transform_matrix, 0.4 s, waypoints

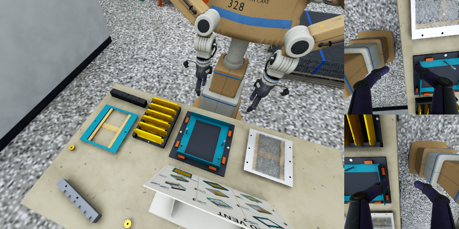R 375 -89 134, 0 8 -100, -100 -1 0, 54, tips 0 -36 146, 0 35 146. L 373 145 137, 1 -9 -100, 100 1 0, 54, tips 0 36 146, 0 -35 146. Base. Camera 950 29 740, -51 -24 -82, -42 91 -1
right matrix: 0.007 -1.000 0.003 0.375 -0.996 -0.006 0.084 -0.089 -0.084 -0.004 -0.996 0.134; gripper: 0.054; thumb: 0.000 -0.036 0.146; index: 0.000 0.035 0.146
left matrix: -0.005 1.000 0.005 0.373 0.996 0.006 -0.085 0.145 -0.085 0.005 -0.996 0.137; gripper: 0.054; thumb: 0.000 0.036 0.146; index: 0.000 -0.035 0.146
base: 0.000 0.000 0.000

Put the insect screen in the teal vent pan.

right matrix: 0.007 -1.000 0.003 0.376 -0.997 -0.006 0.083 -0.088 -0.083 -0.003 -0.997 0.134; gripper: 0.055; index: 0.000 0.036 0.146
left matrix: -0.005 1.000 0.005 0.374 0.996 0.006 -0.084 0.145 -0.084 0.005 -0.996 0.137; gripper: 0.055; index: 0.000 -0.036 0.146
base: 0.030 0.048 0.010
